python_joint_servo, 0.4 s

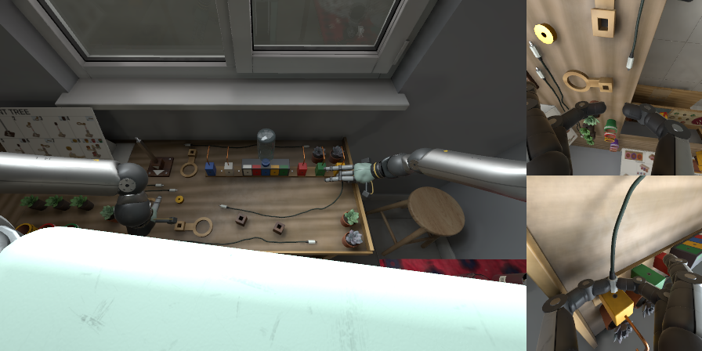R joints 71 49 -120 74 -19 24 30, 553 -264 802, 14 56 -82, -10 83 55, 6, tips 0 -14 128, 23 76 145, 0 10 131, -23 84 143. L joints 73 70 -121 131 -79 -47 165, 249 420 875, 2 37 -93, -99 -11 -7, 21, tips 0 20 129, 23 -103 129, 0 -18 130, -23 -103 129. Torso joints 846. Base. Camera 120 8 1555, 48 6 -88, 12 -99 0
right.servo_j([1.239, 0.849, -2.090, 1.287, -0.332, 0.421, 0.524])
right.gripper.move(0.006)
right.move_thumb(0.000, -0.014, 0.128)
right.move_index(0.023, 0.076, 0.145)
right.move_middle(0.000, 0.010, 0.131)
right.move_ring(-0.023, 0.084, 0.143)
left.servo_j([1.268, 1.217, -2.113, 2.294, -1.373, -0.813, 2.884])
left.gripper.move(0.021)
left.move_thumb(0.000, 0.020, 0.129)
left.move_index(0.023, -0.103, 0.129)
left.move_middle(0.000, -0.018, 0.130)
left.move_ring(-0.023, -0.103, 0.129)
torso.move(0.846)
base.move(0.000, 0.000, 0.000)

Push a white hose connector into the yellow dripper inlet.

right.servo_j([1.238, 0.826, -2.082, 1.250, -0.338, 0.438, 0.528])
right.gripper.move(0.000)
right.move_thumb(0.000, -0.004, 0.123)
right.move_middle(0.000, -0.005, 0.121)
right.move_ring(-0.023, 0.088, 0.141)
left.gripper.move(0.020)
left.move_index(0.023, -0.102, 0.129)
left.move_middle(0.000, -0.018, 0.131)
